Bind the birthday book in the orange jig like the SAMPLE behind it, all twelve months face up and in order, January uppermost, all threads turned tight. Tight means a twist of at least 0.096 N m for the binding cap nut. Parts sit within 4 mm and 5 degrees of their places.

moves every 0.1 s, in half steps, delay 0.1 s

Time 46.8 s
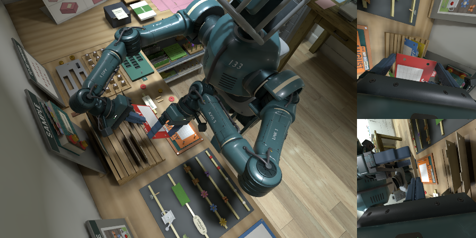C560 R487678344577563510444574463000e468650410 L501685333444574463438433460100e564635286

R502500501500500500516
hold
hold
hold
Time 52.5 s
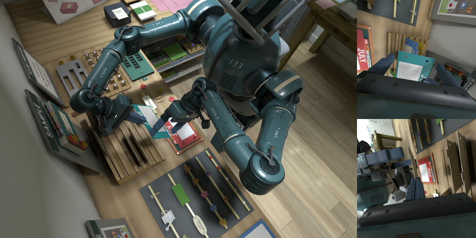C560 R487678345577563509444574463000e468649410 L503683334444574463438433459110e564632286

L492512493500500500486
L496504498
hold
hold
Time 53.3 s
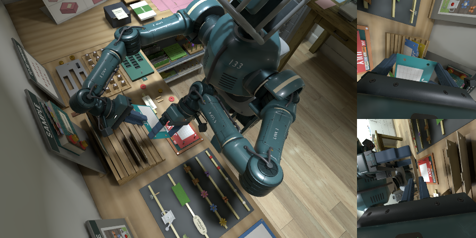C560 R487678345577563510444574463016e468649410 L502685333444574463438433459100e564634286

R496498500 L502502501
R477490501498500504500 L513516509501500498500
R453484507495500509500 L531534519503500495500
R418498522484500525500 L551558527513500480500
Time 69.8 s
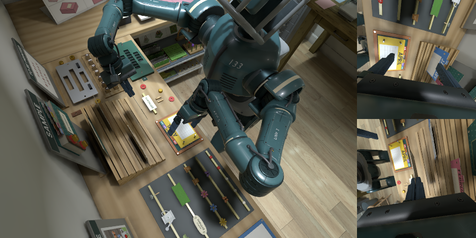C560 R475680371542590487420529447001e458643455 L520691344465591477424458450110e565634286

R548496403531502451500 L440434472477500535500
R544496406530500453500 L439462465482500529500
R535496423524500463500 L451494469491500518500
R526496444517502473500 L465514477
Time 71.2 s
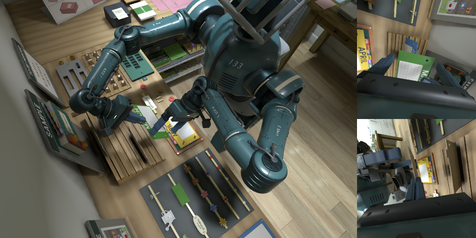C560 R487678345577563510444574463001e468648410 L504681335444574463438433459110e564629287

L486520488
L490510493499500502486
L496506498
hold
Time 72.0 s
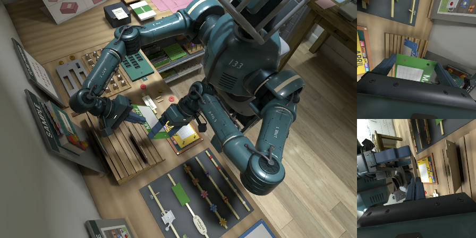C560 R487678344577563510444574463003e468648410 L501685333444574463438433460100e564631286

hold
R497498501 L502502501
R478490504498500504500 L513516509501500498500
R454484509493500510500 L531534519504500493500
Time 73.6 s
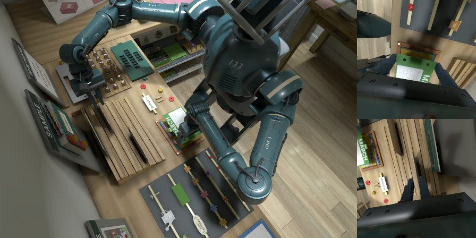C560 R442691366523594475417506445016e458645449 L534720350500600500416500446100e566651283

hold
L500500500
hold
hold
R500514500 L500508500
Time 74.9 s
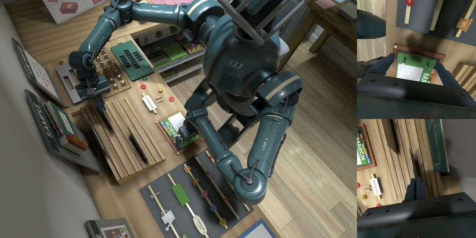C560 R443701367519594472417500445001e458650453 L534728350500600500416500446110e566656284

hold
hold
R500498500 L500496500
R500488500 L500482500
R500472500 L498460499e498468499
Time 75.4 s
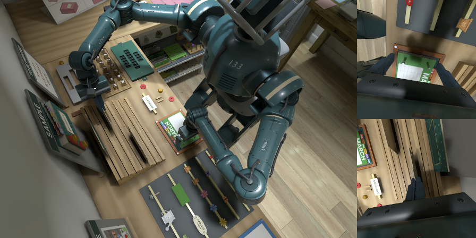C560 R443701367519594472417500445000e458649453 L534727350500600500416500446110e566656284

R500436500500500500500 L495432497497500505500
R501402498501500498500 L487410495493500510500
R507380495505500496500 L473402488486500522500
R520388488508500489500 L459404480478500533500
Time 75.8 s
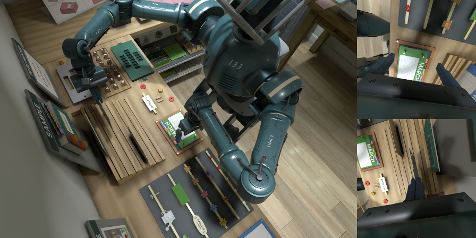C560 R443684367520594472417501445000e458644452 L531711349494600496416493446110e566647283

R557432470517500473500 L449408477474500540500
R594488453527500458500e507490411 L444410477474500540500
R611516442532500449500e512508397 L440408477473500542500
R614524441533500447500 L438412476473500542500
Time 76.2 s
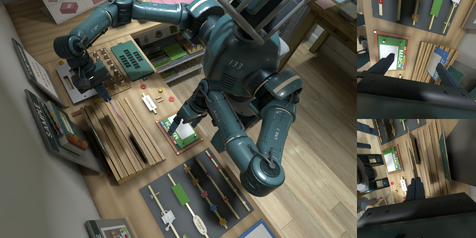C560 R458673359542590487420529447000e459637439 L520691344465591477424459450110e565633286

R612524444532500449500 L439436470477500538500
R606520446530500453500 L440464463482500529500
R585516455525500461500 L452496467489500517500
R558510468517500473500 L467514478e502508496
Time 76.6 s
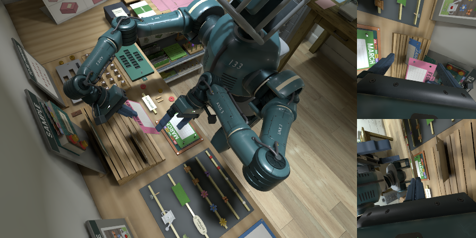C560 R481677347571570506438567459000e465644417 L507679337445575464437434459110e565626288

R529504484508502486500 L483514489
R509502496 L495506497
hold
hold
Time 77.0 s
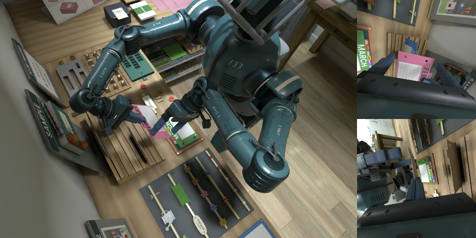C560 R487678345577563509444574464000e468648410 L504681335444574463438433460110e565628287

hold
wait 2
L493510496
L487518491
L487518491
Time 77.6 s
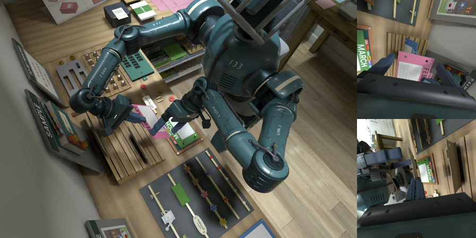C560 R487678345577563509444574463000e468648410 L503682334444574463438433460110e565628287

L491512495500500500486
L496506498
hold
hold
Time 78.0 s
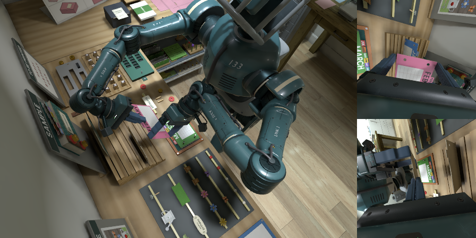C560 R487678345577563509444574463000e468648410 L501685333444574463438433460100e564630287

R500500500500500500516
hold
hold
hold
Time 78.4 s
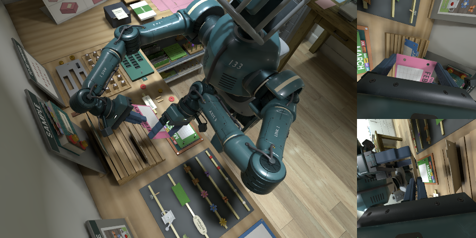C560 R487678345577563509444574463011e468648410 L501685333444574463438433460100e565630287

R497498501 L502502501
R485490499499500502500 L513514509501500498500
R476486494496500507500 L531532519504500493500
R479500489486498522500 L551558527513500480500
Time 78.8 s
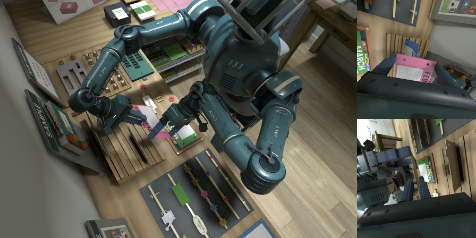C560 R485678344577563509443574463016e468648410 L503686334444575463437433459100e564631287

R485518485478498536500 L568578534524500463500
R489528483473500542500 L575584538529500454500e507536488
R490530481473500542500 L577582539530500453500
R490530481473500542500 L578580537530498453500
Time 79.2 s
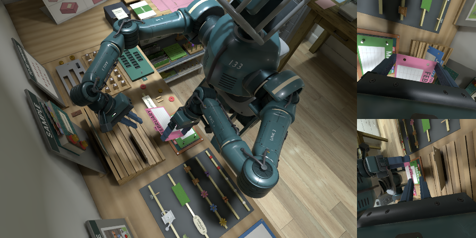C560 R482680341561580499429553454016e466644414 L516701341464590476424456451100e564638286

R491532479472500544500 L574576535529498454500
R490540481473500542500 L557558529523500465500
R492546485476500537500e489496528 L539538521517500477500
R496548491485500524500e493504517 L519520510509500487500
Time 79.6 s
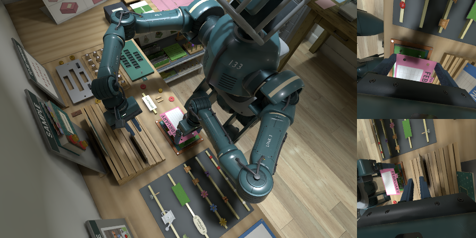C560 R480688337533593481418518446016e463642422 L531717349494600496417493445100e565648284

R499542497e497508505
R500526500e499510502
R502508501
hold
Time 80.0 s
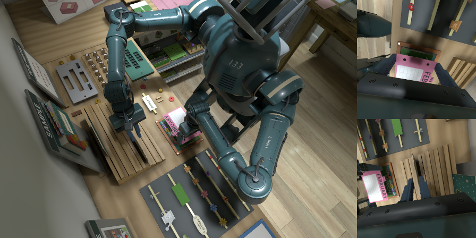C560 R480697336523594475417506445016e462643424 L534720350500600500416500445100e566650283

hold
hold
R500516500 L500508500
R500532500499500502500 L501516498
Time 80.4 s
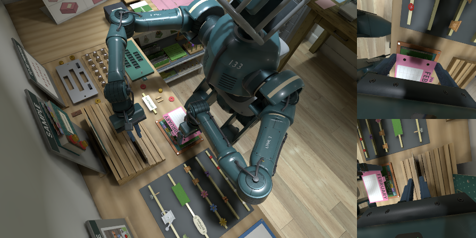C560 R480697336523594475417506445016e462643424 L534720350500600500416500445100e566650283

R504540502497500505500 L501522498
R504536505494500506500 L500524500
R504528505495500504500 L499526502
R504520502498500504484 L500528500500500500510
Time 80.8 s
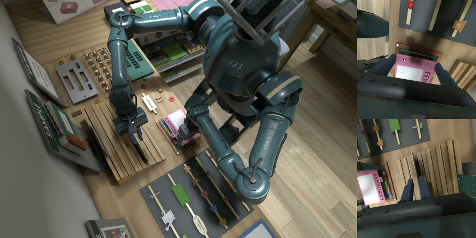C560 R481705337520594472417502445016e461646425 L534724350500600500416500445100e566653284

L500518500
hold
R500500500 L500500500
R500498500 L500496500
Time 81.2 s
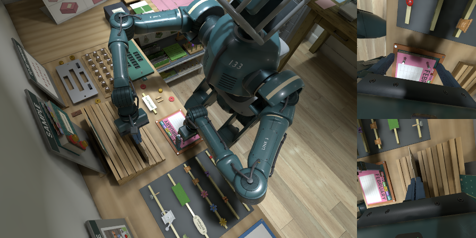C560 R481706337519594472417500445001e461647426 L534728350500600500416500445110e566655284

R500490500 L500482500
R500474500 L500460500499500502500
R497438501 L495432497497500505500e501454498
R500404500501502498500e500476504 L487410495493500510500e500438500
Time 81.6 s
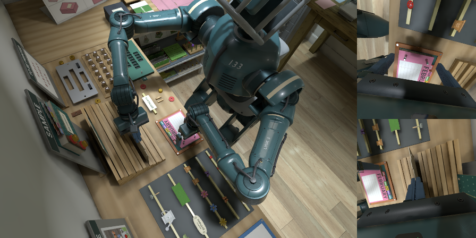C560 R481702337519594472417500445000e461646426 L534721350499600500416499445110e566653284

R502384501504502493500e507448495 L473404488486500522500e498434504
R503388504509500487500 L458406482478500533500
R509422509518498471500 L449406477474500540500
R516470517528500456500 L446410478474500540500
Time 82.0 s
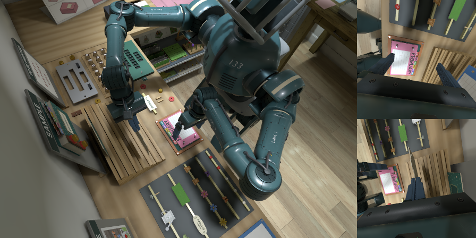C560 R481679337526594476417509445000e462636425 L526701346480597487419476447110e566639284

R516498520531500451500 L440410477474500540500
R516506520531500451500 L440414477474500540500
R516508520531500451500 L439436470476500537500
R516508517530500453500 L440464463481500531500e505484503
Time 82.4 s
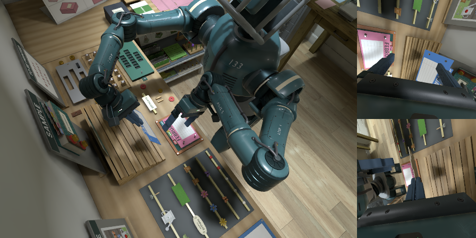C560 R485677342558581497428550453000e465640417 L514681341452582469431443455110e564627288

R511506513525500461500 L452496467489500517500e504502497
R506502510516500475500 L468516478e500512496
R503502506509500487500 L485516490
hold
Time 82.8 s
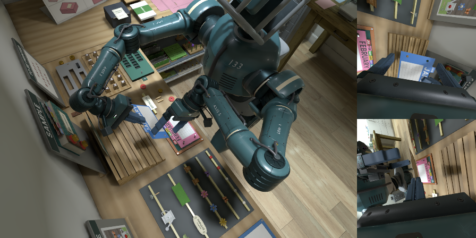C560 R486678345577563509444574463000e468647411 L505681335445575463438433459110e565626288

L500500500
hold
hold
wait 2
L490512497
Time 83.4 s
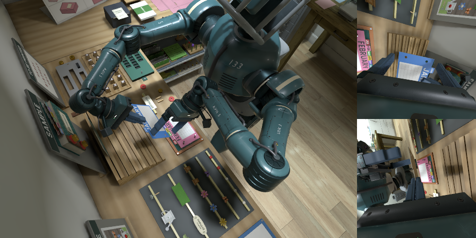C560 R487678345577563510444574464000e468648410 L504681335444574463438433459110e565627288

L480520494501502503500
L481520492
L489512494500500500486
hold
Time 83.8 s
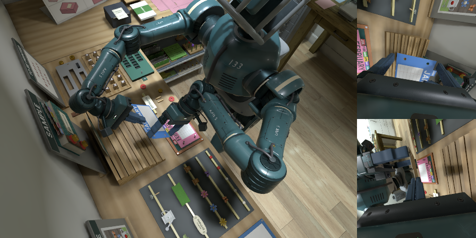C560 R487678345577563510444574464000e468648410 L501685333443574464438433460110e564629287

hold
L500500500
R500500500500500500516
hold
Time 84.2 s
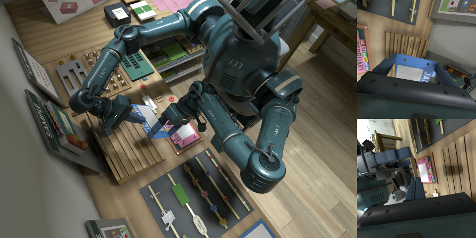C560 R487678345577563510444574464000e468648410 L501685333444574463438433460100e564629287

hold
hold
R498498499 L502502501
R479490498495502502500 L513516509501500498500
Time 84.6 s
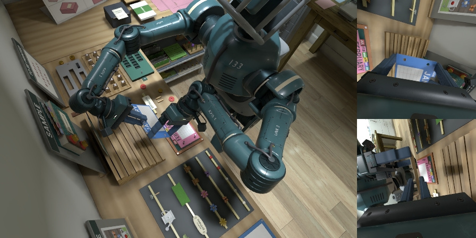C560 R487678345577563510444574464016e468648410 L501685333444574463438433460100e564629287

R455484499489504503500 L531534519503500495500
R429496505473510508500 L551556527513500480500
R414512508454514514500 L569574533524500463500
R404520510446516516500 L576582536529500454500e509536487
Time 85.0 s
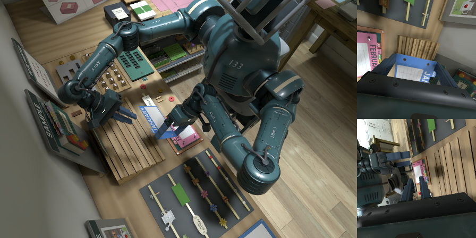C560 R475677345574567496439566456016e467646412 L509695338452582469431443455100e562633287

R404520510446518516500 L578582537530500453500
R404518510446518516500 L580582536530500453500
R403516511445518518500 L577576535529498454500
R403516511445518518500 L560558528524498463500
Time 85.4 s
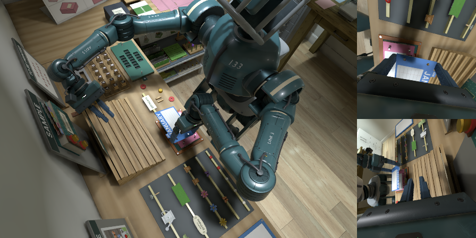C560 R455681347564565459426536443016e460652430 L526712346484598490418481446100e564642285

R407516512449518515500 L540538519516500475500
R427516509459514512500 L519520510508500489500
R453516507473508508500 L505506503502500496500
R476510503486504504500
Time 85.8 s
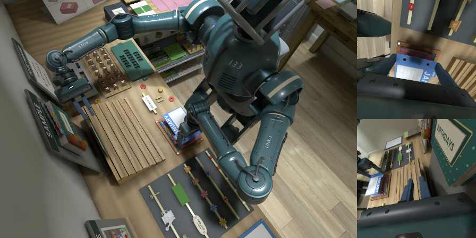C560 R437685349551552432417508444016e459660441 L534720350500600500417500445100e566650283

R493504501
hold
hold
hold
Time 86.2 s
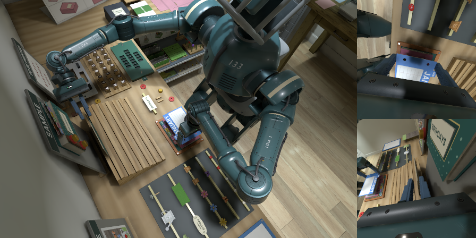C560 R435686349550550429417505445016e459662442 L534719350500600500417500445100e566650284

hold
hold
hold
R502498501
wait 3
R500516500 L500508500
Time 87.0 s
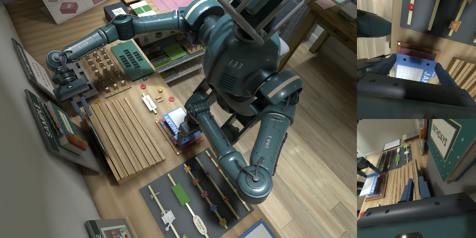C560 R435686349550550429417506445016e459662442 L534719350500600500416500445100e566650284

R502530501499500502500 L500518500
R505538503497500505500e501514514 L500522500
R505536503494500506500e502512517 L500522500
R505530503495500504500e502514513 L500524500
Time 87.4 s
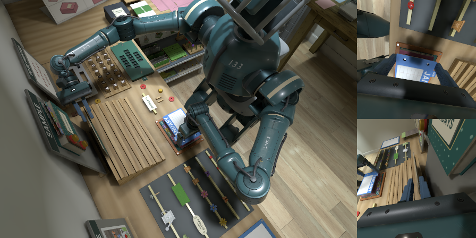C560 R436692349549550429417503445016e459664444 L534723350500600500416500445100e566651284

R503522504498500504484 L500526500500500500510
L500516500
hold
R500500500 L500500500
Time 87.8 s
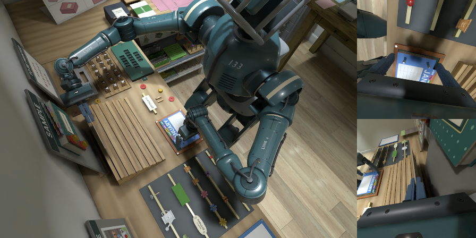C560 R437696350548550428417500445002e460666446 L534727350500600500416500445110e565654284

R500498500 L500496500
R500490500 L500476500
R503474499 L498450499499500502500e503462495
R515446501503500495500 L488414493495500509500
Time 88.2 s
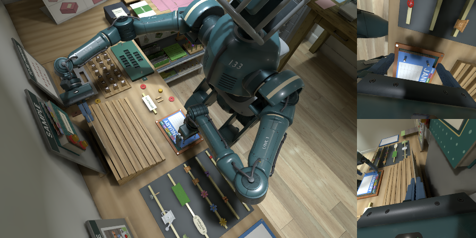C560 R437694350548550428417500445002e460666446 L534724350500600500416500445110e565653284

R532426504510500485500 L474390488488500518500
R564440507519500469500 L458386484478500533500
R592472511525500457500 L445394480472500544500
R604490513529500450500 L435398474470500547500
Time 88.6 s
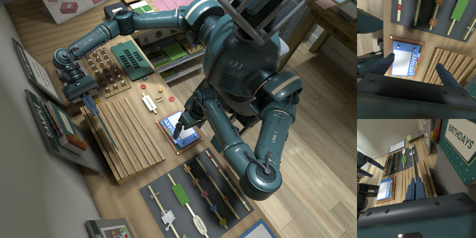C560 R447682351556549433418519446002e458661448 L527701347481597488419477446110e566639284

R607490512532500449500 L431400472470500547500
R608490510532500449500e502502517 L428412468470502547500e499442520
R603488510530500453500 L427432463473500542500e500462513
R579490509523500462500 L441476466484500525500e499496502
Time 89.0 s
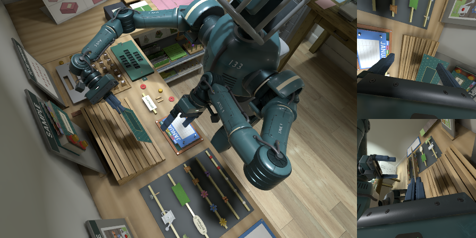C560 R470680354572541444433560456002e459662453 L511681340449580467433440456110e565625288

R555494507517500473500 L455514474
R528498504509500484500 L476520485
R508500502 L494508494
hold
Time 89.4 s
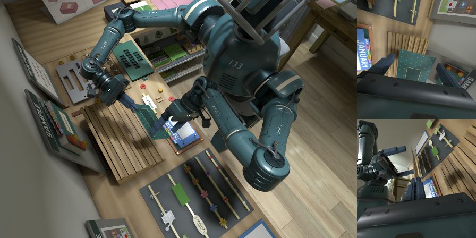C560 R481679355578533448444575464002e459663455 L504681335444574464438433459110e565626288

hold
hold
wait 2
L491510495498500499500
L482518488
